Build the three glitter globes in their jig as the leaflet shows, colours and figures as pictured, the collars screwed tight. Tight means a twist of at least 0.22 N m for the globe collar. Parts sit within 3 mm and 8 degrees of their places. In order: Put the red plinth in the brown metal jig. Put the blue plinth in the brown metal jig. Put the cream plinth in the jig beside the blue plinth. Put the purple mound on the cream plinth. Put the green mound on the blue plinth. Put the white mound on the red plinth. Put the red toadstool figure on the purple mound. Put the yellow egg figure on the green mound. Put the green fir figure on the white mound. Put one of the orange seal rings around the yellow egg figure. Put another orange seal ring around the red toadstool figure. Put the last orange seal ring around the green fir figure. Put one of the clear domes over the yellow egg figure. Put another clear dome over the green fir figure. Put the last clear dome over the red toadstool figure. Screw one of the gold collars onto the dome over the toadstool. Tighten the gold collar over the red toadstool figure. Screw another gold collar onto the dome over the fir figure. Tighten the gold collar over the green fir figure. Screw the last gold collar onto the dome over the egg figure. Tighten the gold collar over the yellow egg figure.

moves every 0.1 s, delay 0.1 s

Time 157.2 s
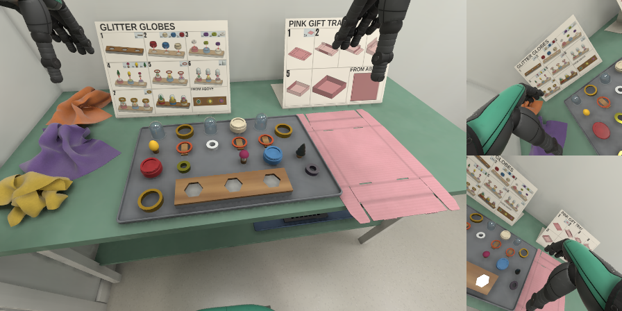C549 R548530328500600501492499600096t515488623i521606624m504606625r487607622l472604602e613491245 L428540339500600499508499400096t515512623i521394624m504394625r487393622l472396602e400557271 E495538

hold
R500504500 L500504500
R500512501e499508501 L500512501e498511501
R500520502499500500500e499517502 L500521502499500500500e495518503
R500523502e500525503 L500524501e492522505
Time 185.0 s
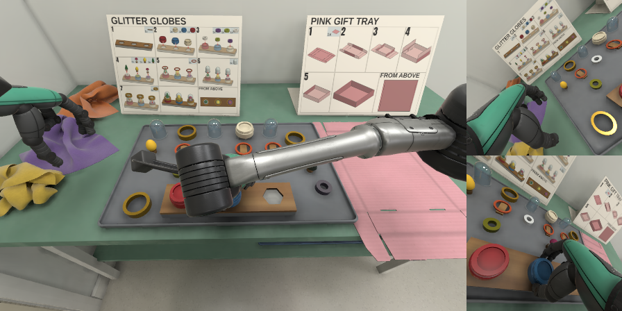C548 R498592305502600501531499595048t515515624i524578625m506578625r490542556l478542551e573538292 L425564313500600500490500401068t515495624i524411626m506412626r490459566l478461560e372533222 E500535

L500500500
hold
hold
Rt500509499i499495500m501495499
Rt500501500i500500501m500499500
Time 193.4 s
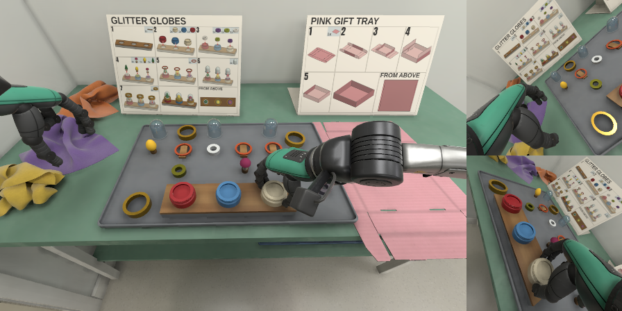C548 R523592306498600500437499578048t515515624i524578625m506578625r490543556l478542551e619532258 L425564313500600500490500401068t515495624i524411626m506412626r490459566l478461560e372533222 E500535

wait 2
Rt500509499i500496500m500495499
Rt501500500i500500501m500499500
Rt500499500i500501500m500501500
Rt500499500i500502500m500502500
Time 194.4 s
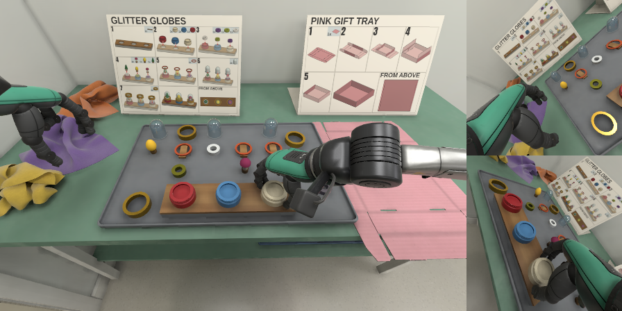C548 R523592306498600500437499578055t515511624i524582625m506581625r490543556l478542551e619532258 L425564313500600500490500401068t515495624i524411626m506412626r490459566l478461560e372533222 E500535

Rt500495500m500510500r500498507l501498506
Rm500504500r500499504
R501494500m500499500r500500504l500500503
R504484501500501500500m500497500r500500502l500500502
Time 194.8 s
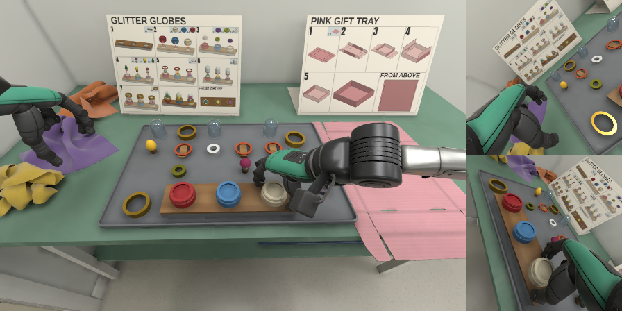C548 R523592306498600500437499578070t515505624i524588625m506592625r490541562l479539557e619532258 L425564313500600500490500401068t515495624i524411626m506412626r490459566l478461560e372533222 E500535

R508471502500504500500r500500502l500500502e503488492
R512459503500508500500e506484488
R515449504500513500500r500500502
R517444505500519500500r500499501l501500501
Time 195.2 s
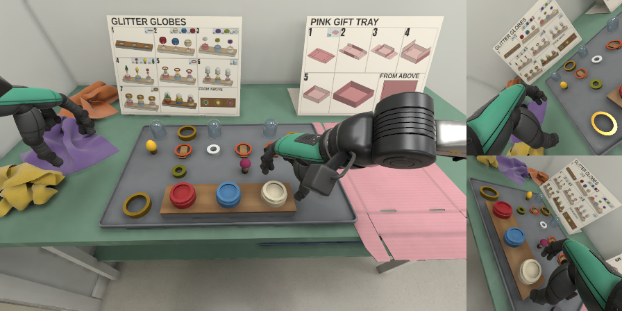C548 R526580307498600500443499582068t515505624i524588625m506589625r490541565l478539559e620529255 L425564314500600500490500401068t515495624i524411626m506412626r490459566l478461560e372533222 E500535

R520442505500524499500r500499501
R524444506499529499500
R529457508499534499500
R533480509499538499500e496486501
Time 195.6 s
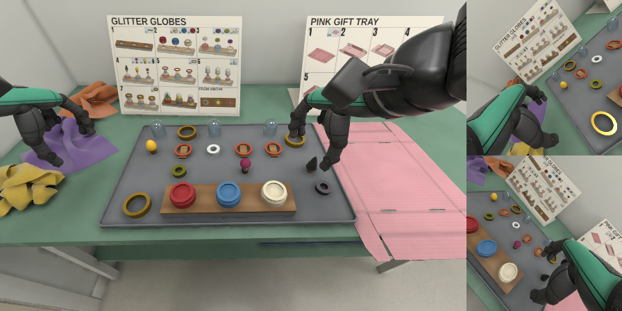C548 R535557309498600501475499597068t515505624i524588625m506589625r490540566l479539560e621522252 L425564314500600500490500401068t515495624i524411626m506412626r490459566l478461560e372533222 E500535

R534508509499538499500
R531534509500535499500
R526552507500528499500
R522559506500520499500
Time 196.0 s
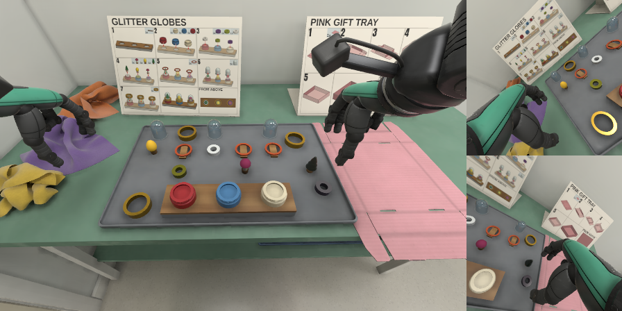C548 R548563313498600501525500597068t515505624i524588625m506589625r490540566l479539560e621521252 L425564314500600500490500401068t515495624i524411626m506412626r490459566l478461560e372533222 E500535

R517559504500512499500
R513555502500507499500
R508546501
R504534501500502500500e499507503
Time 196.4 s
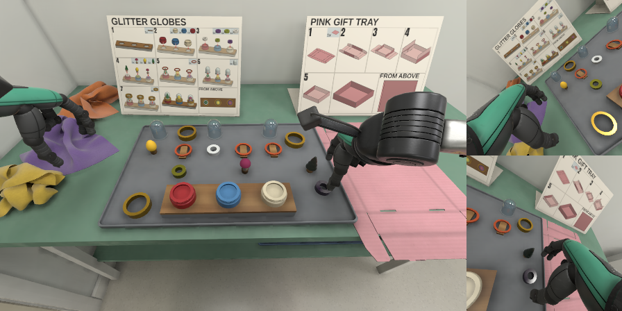C548 R555586314499600500540500592068t515505624i524588625m506589625r490540566l479539560e621528253 L425564314500600500490500401068t515495624i524411626m506412626r490459566l478461560e372533222 E500535

R501521500
R500509500
hold
hold
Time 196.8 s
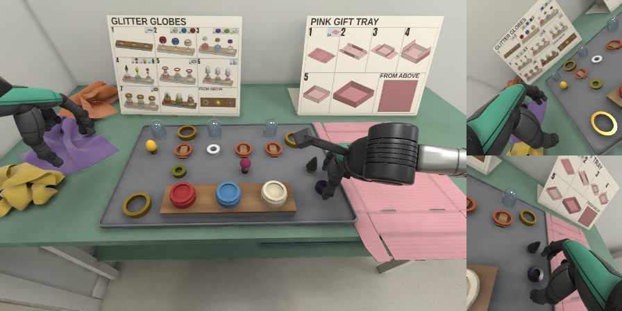C548 R555593314499600500541500591068t515505624i524588625m506589625r490540566l479539560e621530254 L425564314500600500490500401068t515495624i524411626m506412626r490459566l478461560e372533222 E500535

R500505499t500504500i499498500m500497500
R500511499500500499500t500506500i499495500m500495500
R500514500m500495500
R500512500t500505500i500495500m500495500
Ri500499500m500498500
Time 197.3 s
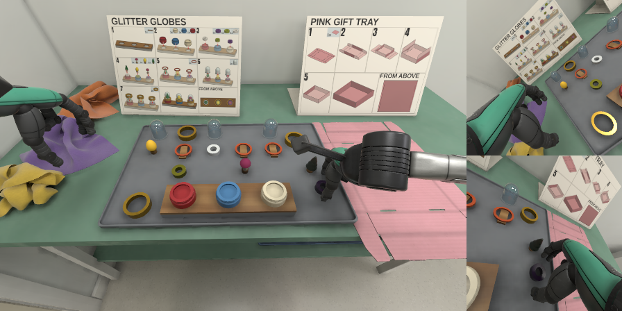C548 R555597314500600500541500591059t515510624i523584625m506585625r490540566l479539560e621532255 L425564314500600500490500401068t515495624i524411626m506412626r490459566l478461560e372533222 E500535

R500502500t501509500i500496500m500496500r500500498l500500498
Rt500502500i500499500m500499500r500500501l500499500
Rt500499500r500500501
Rr500500501l500500501
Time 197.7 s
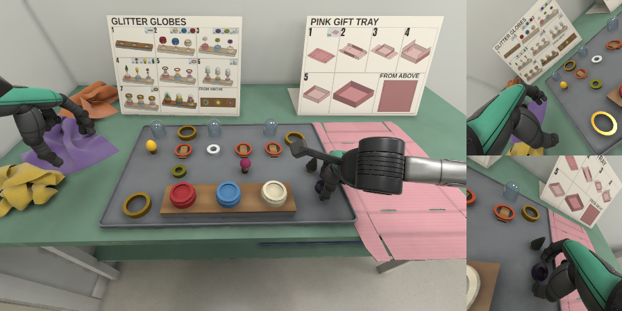C548 R555598315500600500541500591049t515516624i523581625m506581625r490540565l479539559e620532255 L425564314500600500490500401068t515495624i524411626m506412626r490459566l478461560e372533222 E500535

Rt500505500i500494500m500494500
Rt500512500i500489500m500488500
Ri500488500m500488500
Rt500510500i500488500m500488500
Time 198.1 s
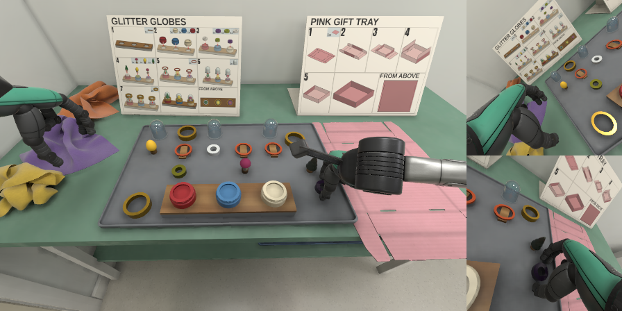C548 R555598315500600500541500591042t515519624i523576626m506576625r490540566l479539560e620532255 L425564314500600500490500401068t515495624i524411626m506412626r490459566l478461560e372533222 E500535

Rt500503500i500495500m500496500
Rt500503499i500499499m500499499r500500499
Rt501509498i499499499m500499498r500500497l500500498
Rt501512497i499497499m500497498l501500497
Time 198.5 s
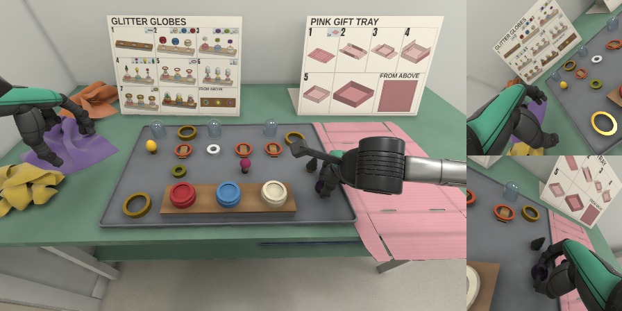C548 R555598315500600500541500591032t515522625i524569626m506569626r490540566l479539560e620532255 L425564314500600500490500401068t515495624i524411626m506412626r490459566l478461560e372533222 E500535

R500494500t501510498i499495499r500500497
R500484500t501511498i500493499m500493499r500500497l501501497
R500476500m500493498r500500497
R500475500r500500497l500500498
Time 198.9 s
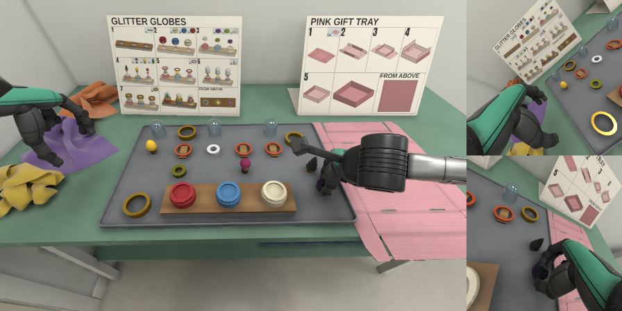C548 R555596314500600500541500591030t515524624i524570626m506570625r490540562l479539556e621531254 L425564313500600500490500401068t515495624i524411626m506412626r490459566l478461560e372533222 E500535

R500482500r500500497l500500498
R500491500
Rr500501497l500501498
hold
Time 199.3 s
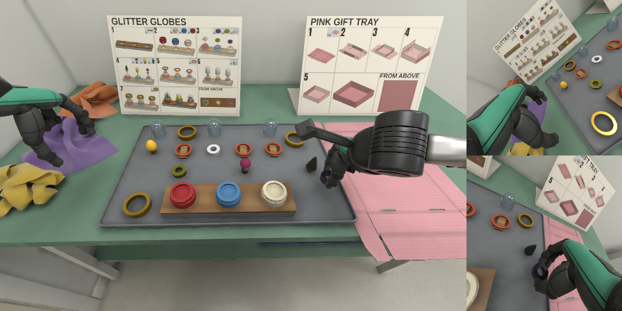C548 R555588315500600500541500591030t515524624i524569626m506569625r490540559l479540553e621530253 L425564314500600500490500401068t515495624i524411626m506412626r490459566l478461560e372533222 E500535

hold
R489496496500503500500r499501499l500501499
R476492493500508501500
R460487490500516501500e468487548
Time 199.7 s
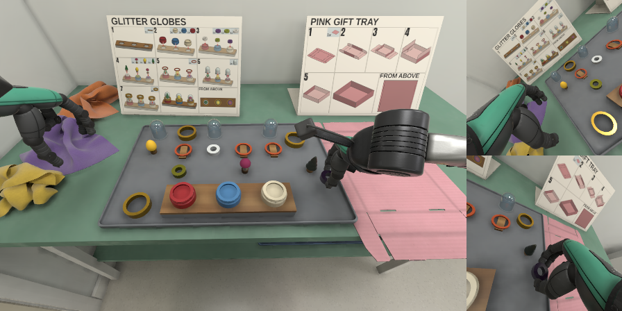C548 R554588314500600500543500590030t515524624i524569626m506569625r490541557l478541552e620529255 L425564314500600500490500401068t515495624i524411626m506412626r490459566l478461560e371533222 E500535

R450485487500522502500r500502499e453483558
R443485485501524502500e438480560
R445489485501523502500e434473549
R458499488500516501500e445477533
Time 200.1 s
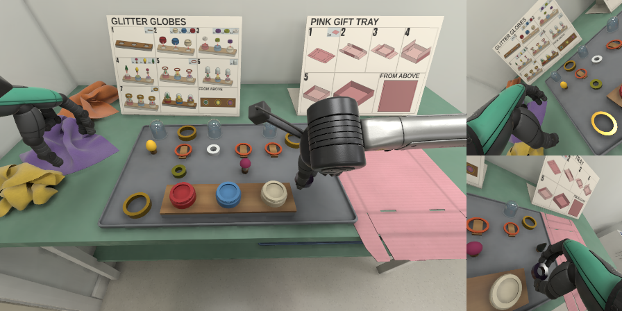C548 R535583309497600501565501576030t515524624i524569626m506569625r490543556l478542551e603523275 L425564313500600500490500401068t515495624i524411626m506412626r490459566l478461560e372533222 E500535

R474507492500508500500e465481517
R489509496499503500500e482494508
R497502500e495494501
Le500502501
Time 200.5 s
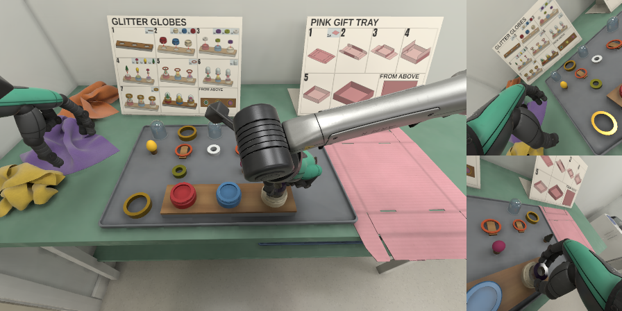C548 R523584306497600502576501565030t515524624i524569626m506569625r490543556l478542551e587516285 L425564314500600500490500401068t515495624i524411626m506412626r490459566l478461560e372533222 E500535

Rm500495499
hold
hold
hold
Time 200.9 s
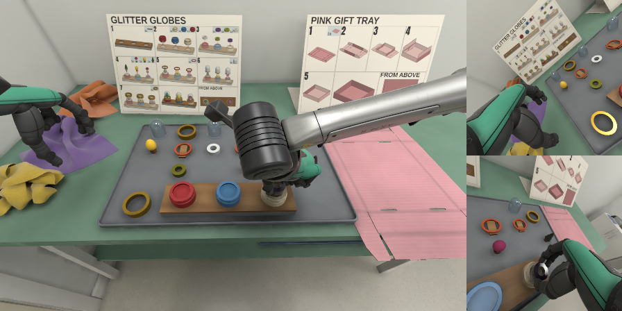C548 R523584305497600502576501565030t515524624i524569626m506569625r490543556l478542551e587516285 L425564313500600500490500401068t515495624i524411626m506412626r490459566l478461560e372533222 E500535

R500503499500500499500e495497501
R499505499500500498500e492494502
R499506500e491491501
R499506500e496492500
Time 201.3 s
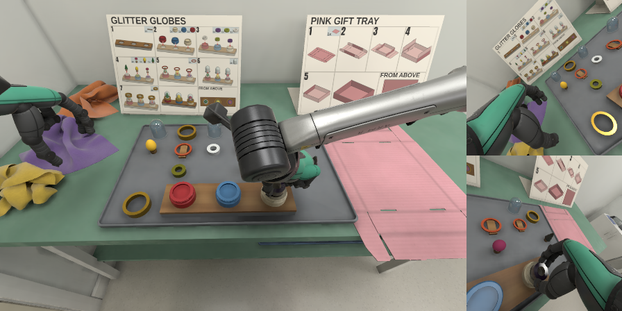C548 R523585305498600502576500565030t515524624i524569626m506569626r490543556l478542551e585515285 L425564313500600500490500401068t515495624i524411626m506412626r490459566l478461560e372533222 E500535

R500503500
hold
hold
R500501500499500500500
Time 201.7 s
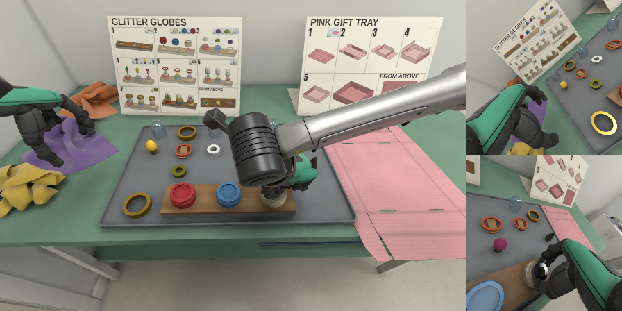C548 R523587306499600502576500565030t515524624i524569626m506569625r490543556l478542551e584513285 L425564314500600500490500401068t515495624i524411626m506412626r490459566l478461560e372533222 E500535

hold
hold
Rt501506499i499497499m500498499 Lt500495500i500504500m500505500
Rt500499500i500499500m500499500
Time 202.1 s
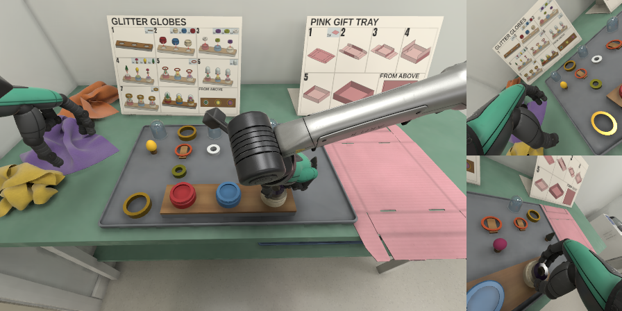C548 R523586306499600502576500565030t515524624i524569626m506569625r490543556l478542551e584513285 L425564314500600500490500401068t515495624i524411626m506412626r490459566l478461560e372533222 E500535

Ri500501500m500501500 Lt500495500m500505500
Rt500499500i500502500m500502500 Lt500496500i500504500m500503500
Rt500499500i500503500m500503500 Lt500499500i500500499m500501500
Rt500498500i500504500m500504500 Lt500493500i500503500m500504499r500500499l501500499
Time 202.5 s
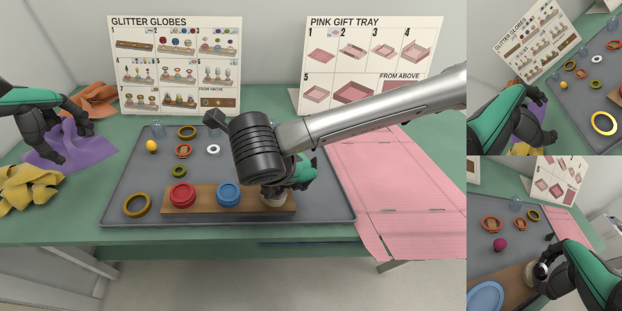C548 R523587306499600502576500565033t515521625i524570626m506570625r490543556l478542551e584513285 L425564314500600500490500401057t515489624i524417626m506418626r490459566l478461560e372533222 E500535

Rt500492500i500509500m500510501r500498504l500499502 Lt499500500i500500499m500501500r500500501l501500500
Rt500493500i500507500m500511501r500499503l501497503 Lt500494499i500504500m500504499r500500499l501500499
Rt500495500m500511500r500498507l501498505 Lt500502500i500501500m500499500r500500501l500500501
Rt500499500m500503500l500499503
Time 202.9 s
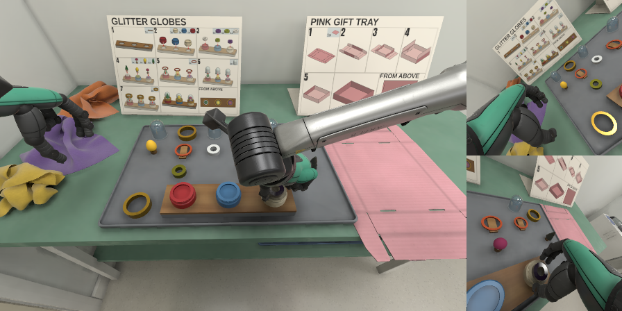C548 R523587306499600501576500565049t515515625i524578626m506580626r490542559l478539554e584513285 L425564314500600500490500401050t515485624i524419625m506421625r490459565l479461559e372533222 E500535

Rm500498500r500500504l500500502
Rr500500502l500500502
R504495501500499500500r500500502 L504502501500501500500
R511486502500497500500 L512507504500502500500
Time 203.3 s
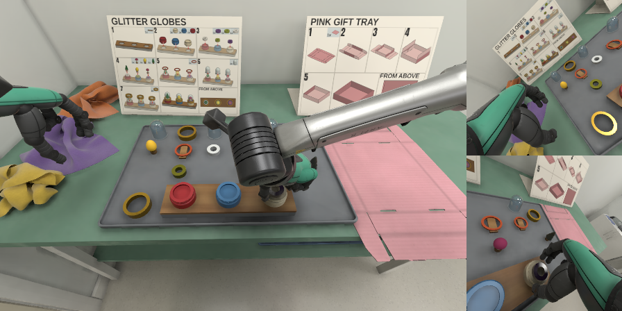C548 R523587306499600501576500565049t515515625i524579626m506579626r490541564l478539557e584513285 L425564314500600500490500401054t515487624i524419625m506419625r490459566l479461560e372533222 E500535

R521474505500491500500r500500502l501500502 L523513507500507500500
R531464507500481500500 L533518510500515500500
R539457509500473500500 L540523513500521500500
R545454510500467500500 L546527515500525500500
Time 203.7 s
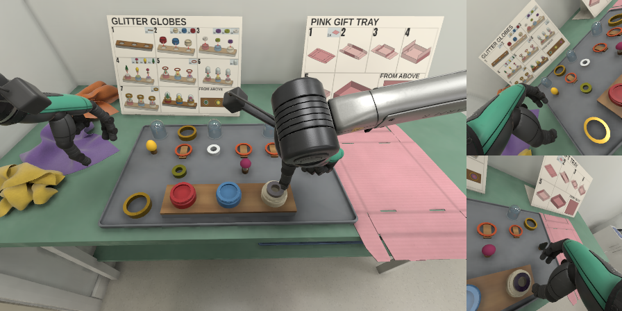C548 R532575308498600501563500578049t515515625i524579626m506579626r490541566l479539559e596510277 L435570317500600499476499403054t515487624i524419625m506419625r490459566l479461560e372532228 E500535

R550458511500463499500 L548529515500526500500e509496541
R553466512500460499500 L546529514501526500500
R554477513500461499500 L542528514501523500500
R555488513501467499500 L538530513500518499500
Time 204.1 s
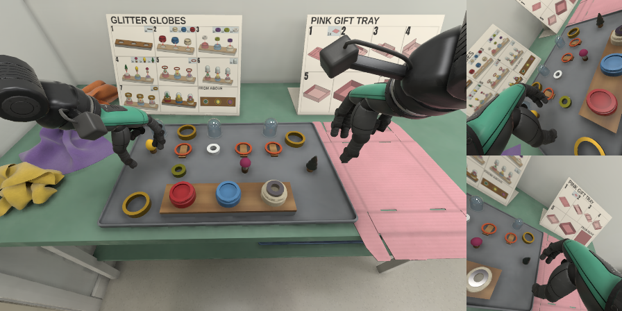C548 R552559312498600500516500599049t515515625i524579626m506579626r490541566l479539559e621517249 L453581323499600499443499418054t515487624i524419625m506419625r490459566l479461560e376530244 E500535

R549501511501476499500 L530530510500513499500
R534512507500487500500 L519525506501507499500
R518515504 L509518503
L503509501
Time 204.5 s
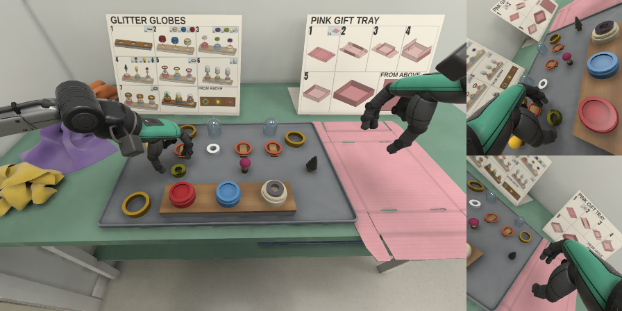C548 R569561316498600500487500599049t515515625i524579626m506579626r490541566l479539559e628530230 L464593326500600499431499428054t515487624i524419625m506419625r490459566l479461560e381532257 E500535

R501502500
hold
hold
L499506500500501500500
L499511500
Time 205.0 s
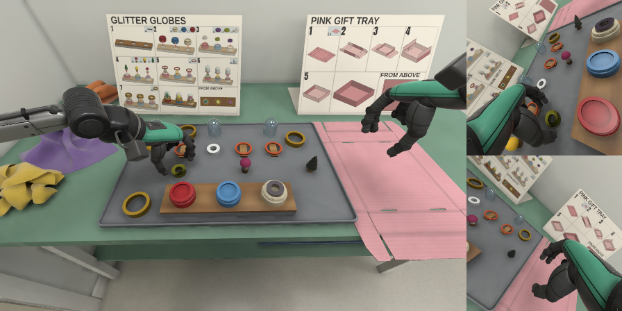C548 R570562316499600500487500599049t515515625i524579626m506579626r490541566l479539559e628531229 L465594326500600500431500427054t515487624i524419625m506419625r490459566l479461560e382533257 E500535

L499514500
L500511500
L500507500
hold
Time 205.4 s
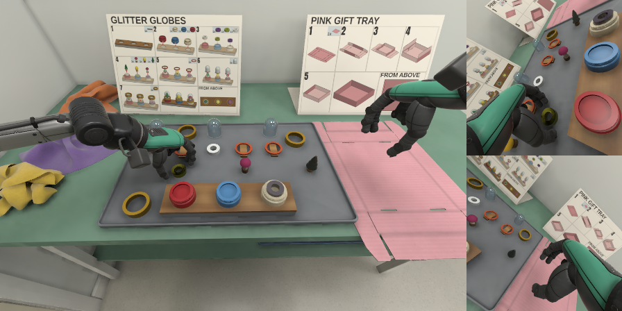C548 R570562316499600500487500599049t515515625i524579626m506579626r490541566l479539559e628531229 L464599327500600500431500428054t515487624i524419625m506419625r490459566l479461560e382535258 E500535

hold
hold
Lt500494500i500506500m500505500
Lt500489500i500511500m500511500
Lt500488500i500512500m500512500
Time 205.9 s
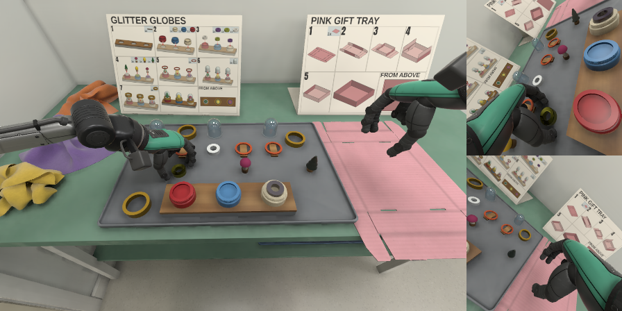C548 R570562316499600500487500599049t515515625i524579626m506579626r490541566l479539559e628531229 L464600327500600500431500428048t515485625i524422625m506421625r490459566l479461560e382535258 E500535

Lt500489500i500512500m500512500
Lt500490500i500510500m500510500
Lt500498499i500500499m500500499r500500499l500500499
L500500499t501493498i499500499m500500499r500500498l500500498
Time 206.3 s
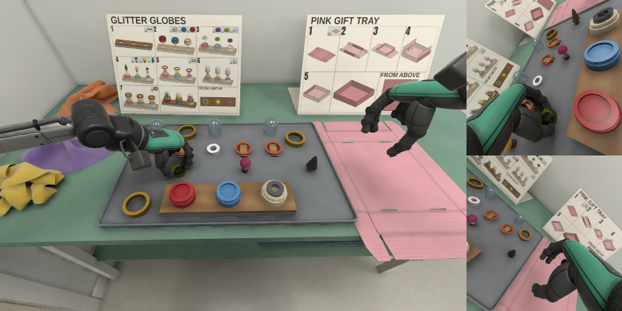C548 R570562316499600500487500599049t515515625i524579626m506579626r490541566l479539559e628531229 L464599327500600500431500428030t515477626i524432626m506432626r490459566l479461560e382535258 E500535

Lt501488496i499502498m500502497r500500497l501500497
L500494500t501490497i499504499m500504498r500500497
L500484500t501490498i499508499m500507498r500500497l501500497
L500476500r500500497
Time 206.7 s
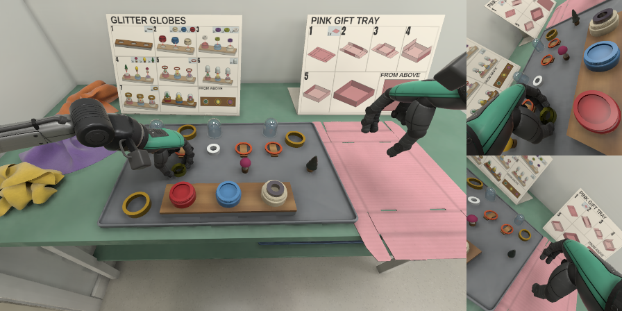C548 R570562316499600500487500599049t515515625i524579626m506579626r490541566l479539559e628531229 L464598326500600500431500428030t515475624i524430625m506430625r490460563l479460557e382535258 E500535

L500475499l500500498e499490498
L500481500t501488498i499506499r499500497l500500498
L500490500
R500500500 Lr500499497l500499498
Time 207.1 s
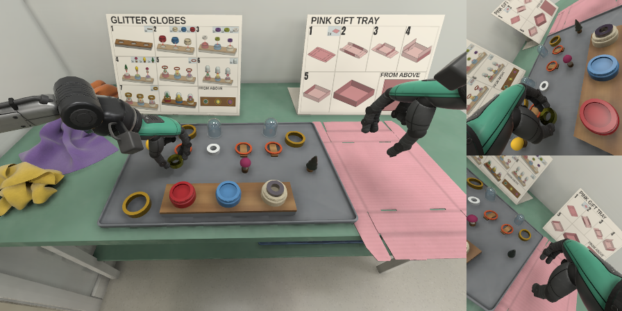C548 R570562316499600500487500599049t515515625i524579626m506579626r490541566l479539559e628531229 L464589326500600500431500428030t515476624i524432626m507432625r490460560l479460554e381532257 E500535

hold
hold
L504492497500498500500r499499498l500499498
L511484492500495500500
L525480484499490500500
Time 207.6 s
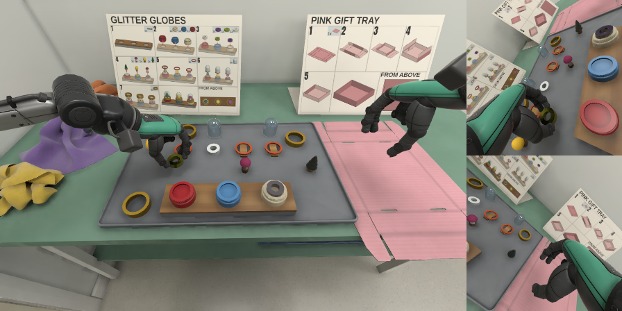C548 R570562316499600500487500599049t515515625i524579626m506579626r490541566l479539559e628531229 L465589326500600500431500427030t515476624i524431626m507432625r490459557l479459552e381531257 E500535

L537482476499484499500r500498499
L546487469499480499500
L550491467500479498500
L549497468500481498500e536490539
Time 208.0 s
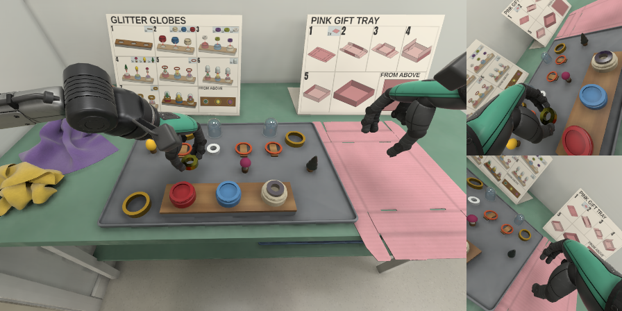C548 R570562316499600500487500599049t515515625i524579626m506579626r490541566l479539559e628531229 L478582317501600499447499415030t515476624i524431626m507432625r490457556l478459551e386528263 E500535

L543503471500484498500e540493537
L530509479499490499500e532499527
L518513488e520504516
L507510496500499500500
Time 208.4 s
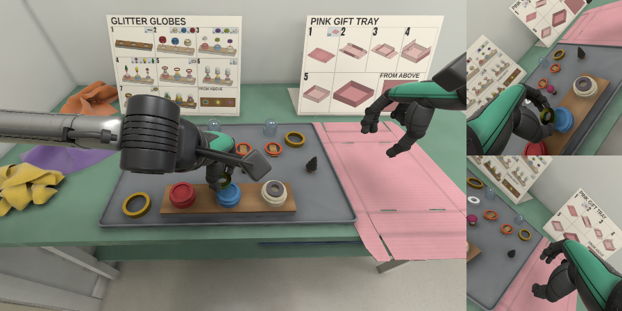C548 R570562316499600500487500599049t515515625i524579626m506579626r490541566l479539559e628531229 L495583306503600499467500406030t515476624i524431626m507432625r490457556l478459551e399526278 E500535

L502504498
hold
hold
hold
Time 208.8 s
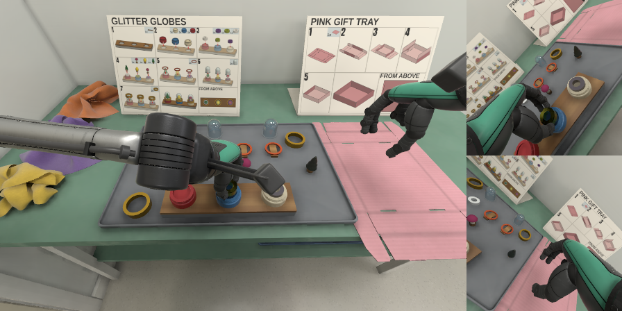C548 R570563317499600500487500599049t515515625i524579626m506579626r490541566l479539559e628531229 L497585305503600499468500405030t515476624i524431626m507432625r490457556l478459551e402527279 E500535

L500503500499500500500
L499506500
L499507500
L500506500
